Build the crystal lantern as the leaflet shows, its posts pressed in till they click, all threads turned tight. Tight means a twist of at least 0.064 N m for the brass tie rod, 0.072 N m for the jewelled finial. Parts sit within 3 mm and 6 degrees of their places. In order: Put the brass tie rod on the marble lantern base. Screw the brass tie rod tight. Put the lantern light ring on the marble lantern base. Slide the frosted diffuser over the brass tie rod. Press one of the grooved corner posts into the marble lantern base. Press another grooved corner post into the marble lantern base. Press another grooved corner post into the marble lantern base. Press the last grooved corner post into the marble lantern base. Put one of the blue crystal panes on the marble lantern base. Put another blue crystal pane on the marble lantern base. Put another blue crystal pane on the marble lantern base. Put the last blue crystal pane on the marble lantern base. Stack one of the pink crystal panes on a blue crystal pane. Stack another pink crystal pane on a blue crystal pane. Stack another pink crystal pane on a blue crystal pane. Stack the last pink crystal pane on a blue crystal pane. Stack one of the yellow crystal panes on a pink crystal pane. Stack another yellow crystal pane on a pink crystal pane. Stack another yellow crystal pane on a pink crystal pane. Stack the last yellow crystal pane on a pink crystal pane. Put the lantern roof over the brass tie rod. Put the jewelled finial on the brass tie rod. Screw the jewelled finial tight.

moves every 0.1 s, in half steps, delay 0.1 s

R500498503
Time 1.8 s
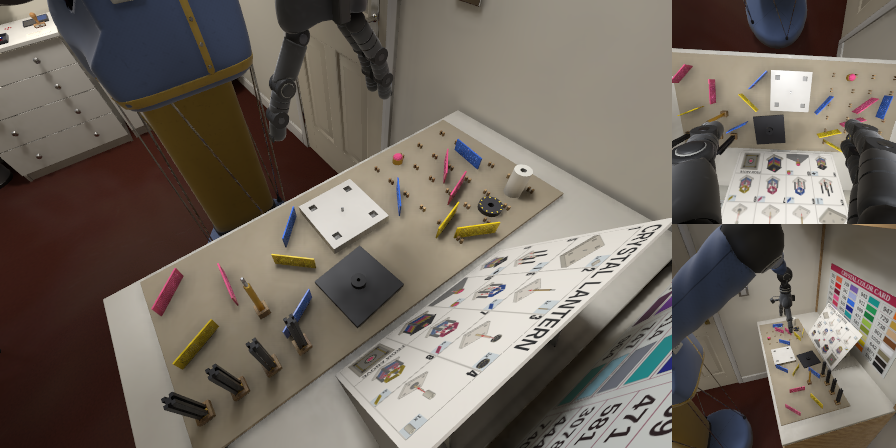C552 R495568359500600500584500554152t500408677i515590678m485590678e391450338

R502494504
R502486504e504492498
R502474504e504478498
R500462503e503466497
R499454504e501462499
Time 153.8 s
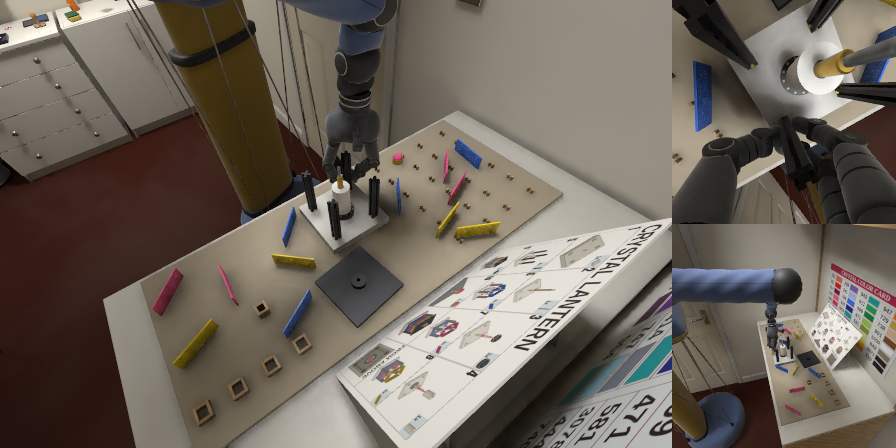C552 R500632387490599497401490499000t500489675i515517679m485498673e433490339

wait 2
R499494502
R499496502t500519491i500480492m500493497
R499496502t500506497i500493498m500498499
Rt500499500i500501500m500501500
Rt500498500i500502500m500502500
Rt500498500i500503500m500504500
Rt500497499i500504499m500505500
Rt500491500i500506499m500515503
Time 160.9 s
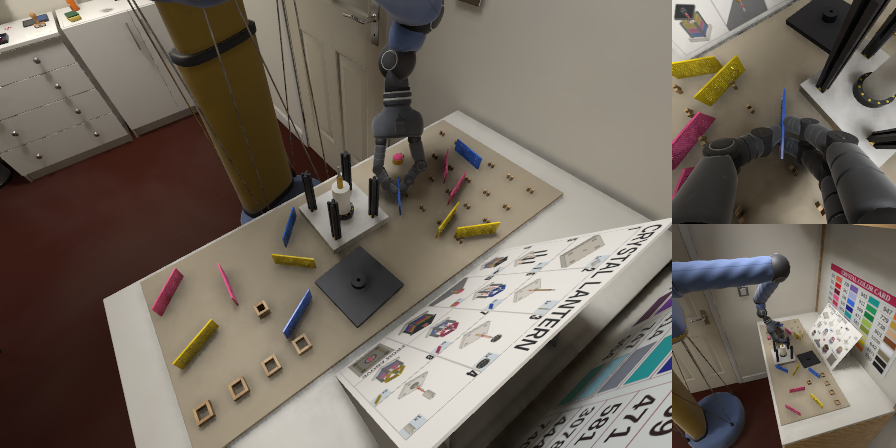C552 R528638383501585447401508511000t500488676i515507678m485507677e483490366

R500436504500502500500
R499432502503504499500m500489495e487450490
R497428501503508497500t500517492i500486494m500488495e486436492
R496428499503510497500t500520490i500484492m500486493e491418501
R496428499506514496500t500519491i500485493m500487494e481422494
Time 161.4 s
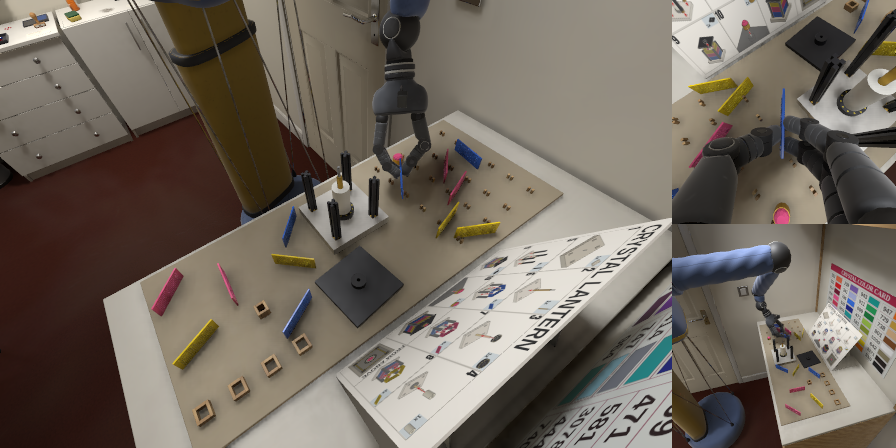C552 R528622383500585448401509514000t500487676i515507678m485508677e480477364

R496428500509518495500i500484493m500486494e462436481
R491428496514528491500t500522489i500482491m500484493e442454466
R490432494518538488500t500523488m500483492
R485438490522550487500
R483450489525560486500i500481491
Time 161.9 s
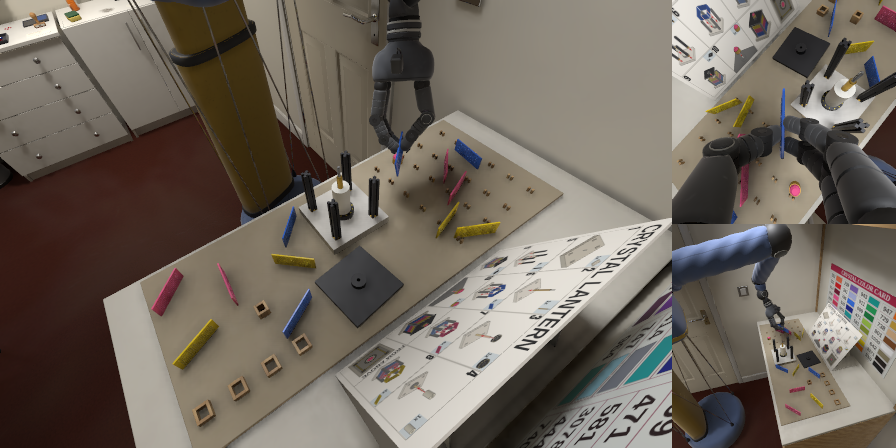C552 R526604382497590457408514536000t500488676i515507678m485507677e469460359

R484466487526566489500
R484480487527570491500e421518455
R481492488526572495500e429526461
R481496488524572499500e436532466
R481500488525572503500e449522475
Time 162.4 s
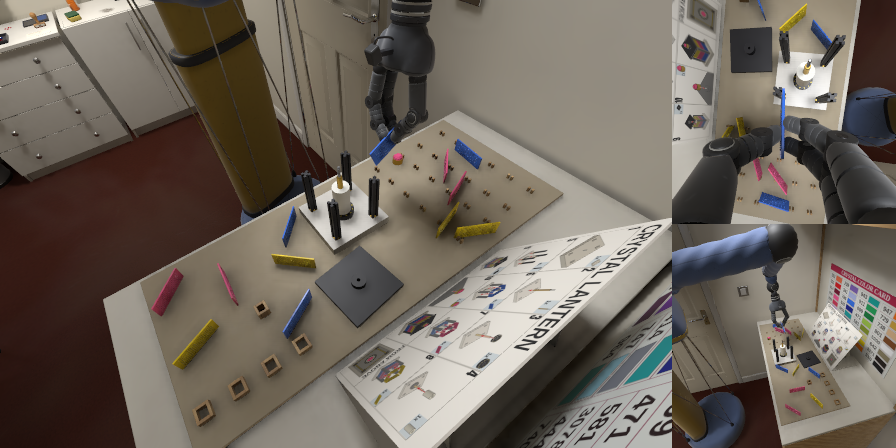C552 R521597379489598483446508584000t500488676i515507678m485507677e448461347

R481500488523572507500e461504484
R481498488521574513500e467514485
R480498486519572516500e466532482
R482500486518570520500e475536486
R479502487516570524500e481536488
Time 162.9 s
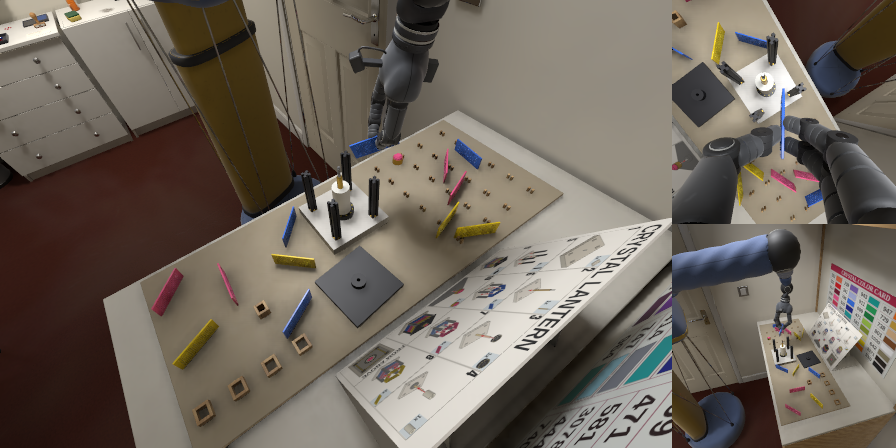C552 R516597376481597513510488599000t500488676i515507678m485508677e437466342

R481500488517568528500e499516497
R481502488515566532500e508514501
R482504491513560533500e516514504
R483508493511554532500e521514506
R487518495509540527500
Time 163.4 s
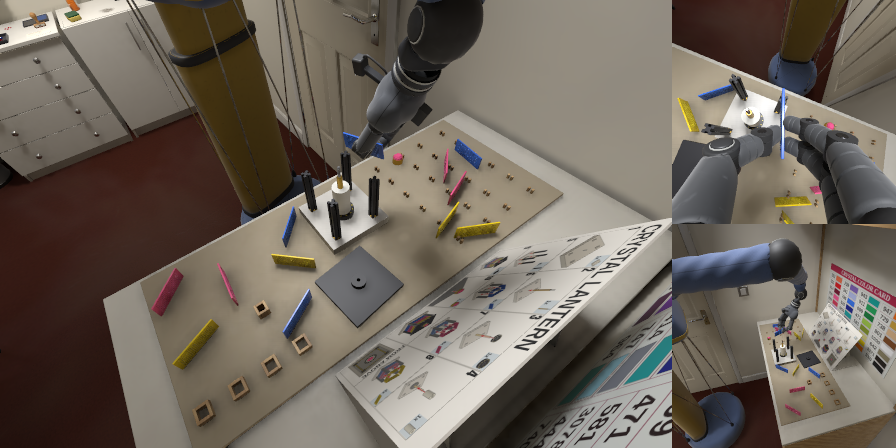C552 R511598372474587541568487572000t500488676i515507678m485508677e436470341

R489530496505528519500
R494530498502514512500t500520490i500483491m500485493
R497522501t500516493i500486494m500489495
R500512504
R499506504
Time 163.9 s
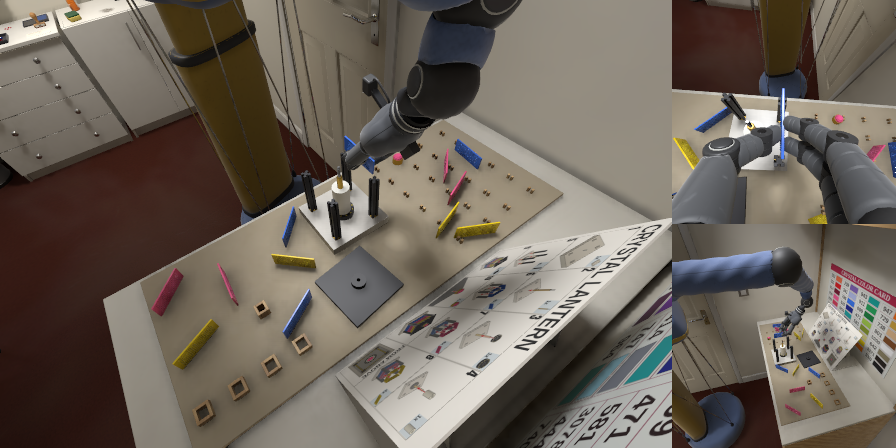C552 R509604371471581551584496554000t500487676i515507678m485508677e439476342

Rt500516493
hold
hold
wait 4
R500498504500504500500
R501500503500508500500
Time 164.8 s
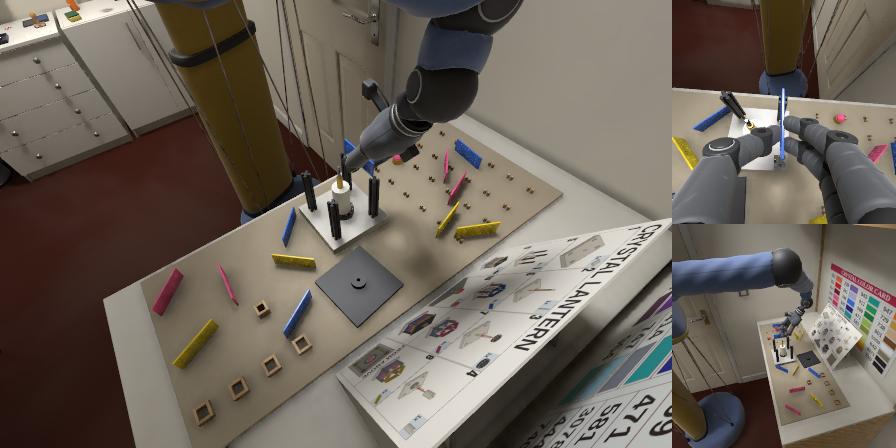C552 R509606371471581551584496555000t500487676i515507678m485508677e439477342

R499502502
R497502501
R499502504500502500500
R500504504
R502502501
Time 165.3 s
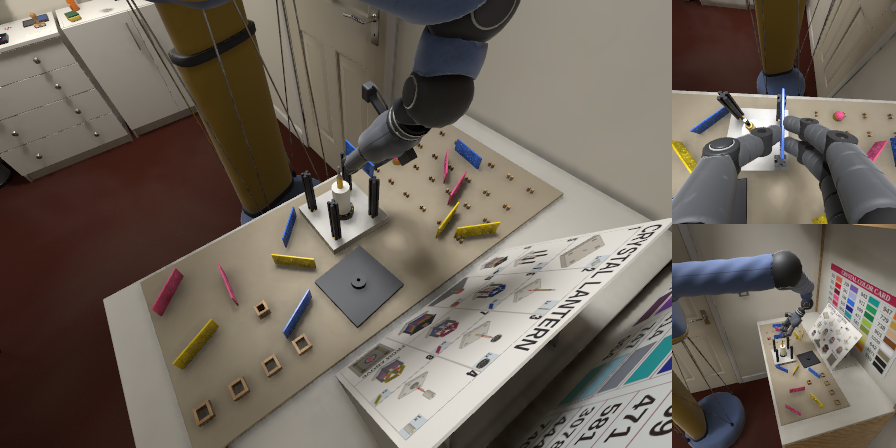C552 R509607371473581552586496551000t500487676i515507678m485508677e437479341

R503500499
R502498501497500497500
R499498504493500495500t500517492i500485492m500488494
R498500506491500494500t500519491i500483492m500486494
R500502506491500494500t500518491i500484492m500487494
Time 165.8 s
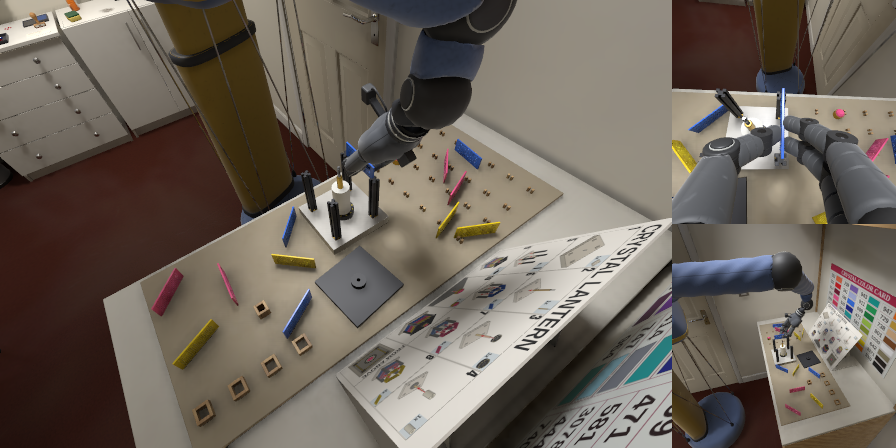C552 R509608371474582551586495551000t500487676i515507678m485508677e436479340

R500502506t500516493i500486493m500489495
Rt500517492i500485493m500488495
Rt500519491i500484492m500486494
Rt500518491m500487494
Rt500519491
Rt500522490i500482491m500485493
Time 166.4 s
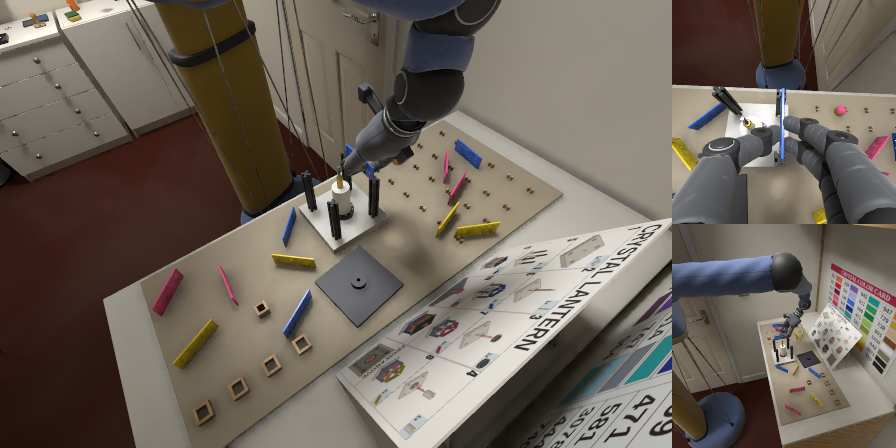C552 R509609371476585548586495551000t500487676i515507678m485507677e434479340

R499500504t500523489i500481490m500484492
R499508504t500518492i500485492m500488494
R499518502t500516493i500486493m500489495
R501536503e518522503
R500554504e524530505
R500564504
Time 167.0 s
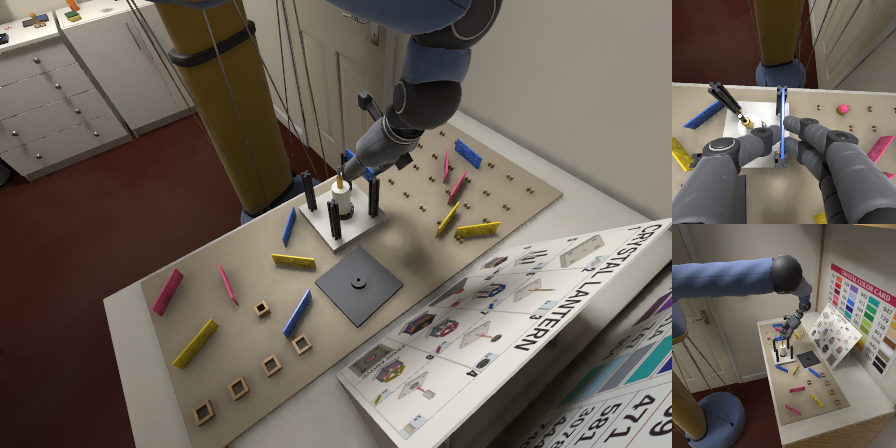C552 R509613371476584548586495551000t500487677i515507678m485508678e435481340

R500566504
R499562504
R499552504t500518491i500484492m500487494
R499538502t500517492i500485492m500488494
R500526504t500516493i500486493m500489495
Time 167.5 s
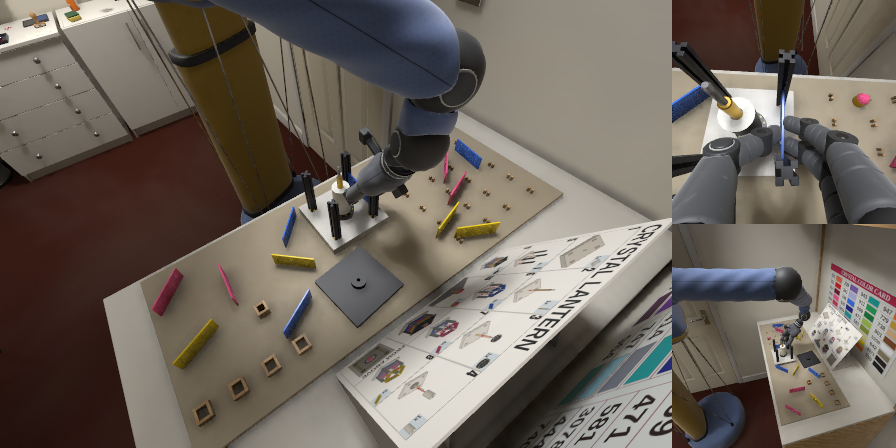C552 R509630371476584548586496551000t500487677i515507678m485508678e440492342

R500518504
R501512503
Rt500518491i500484492m500487494
Rt500520490i500482491m500486493
Rt500523489i500481490m500484492
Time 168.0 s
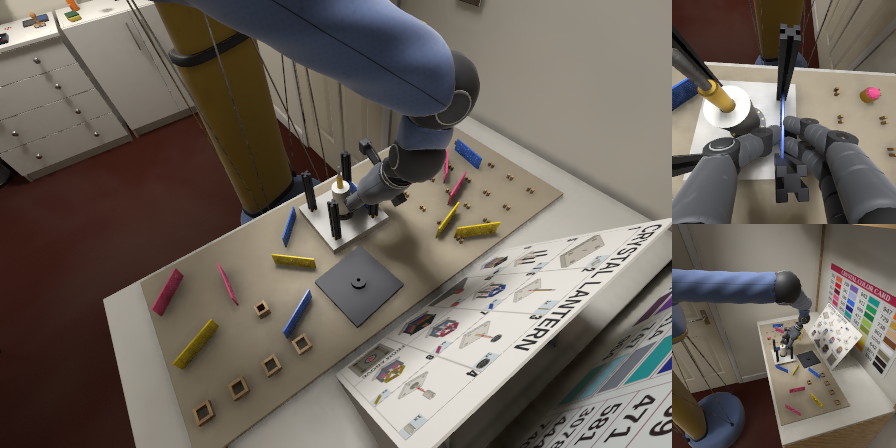C552 R509634371476585548586495551000t500487677i515507678m485507677e441495342

hold
Rt500522489
R500500504
Rt500517492i500485493m500488495
R502498505t500506498i500495498m500496499
Rt500499500i500501500m500501500
Rt500498500i500502500m500502500
R500500504t500498500i500504500m500504500
Rt500499499
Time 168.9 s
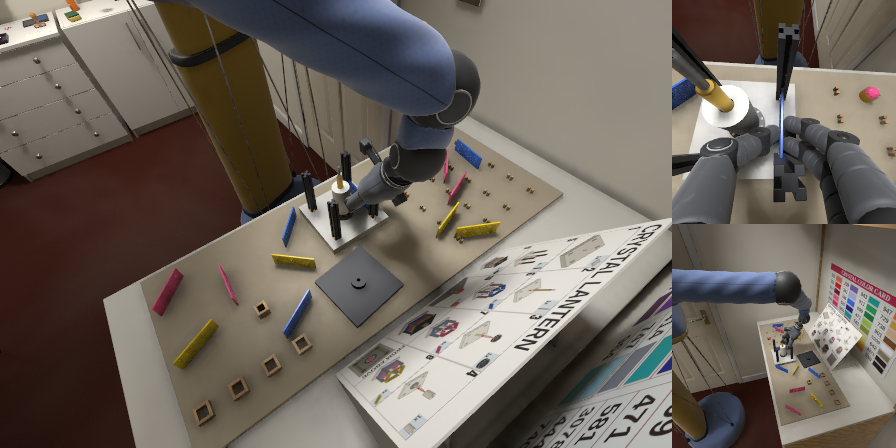C552 R509635371476585548586495551002t500484677i515508678m485509677e441495342

Rt500499499
hold
hold
hold
R501484503
R500470504e504482500
